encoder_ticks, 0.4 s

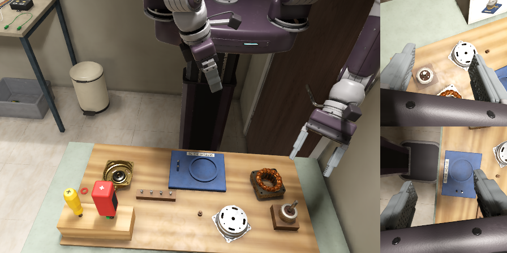R joints -12 7 21 128 45 33 47, 301 -50 384, -9 37 -93, 97 25 1, 77. L joints 16 34 30 110 127 41 7, 493 194 292, 60 -37 -71, -52 -85 0, 73. Torso joints 970. Base. Camera 867 -122 800, -68 4 -73, -2 100 7
1911,2127,2290,3503,2556,2420,2588,77,2233,2431,2387,3302,3494,2514,2130,73,970,0,0,2048

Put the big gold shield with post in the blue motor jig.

2045,2280,2357,3376,2447,2412,2328,63,2233,2429,2388,3304,3495,2515,2129,73,970,0,0,2048
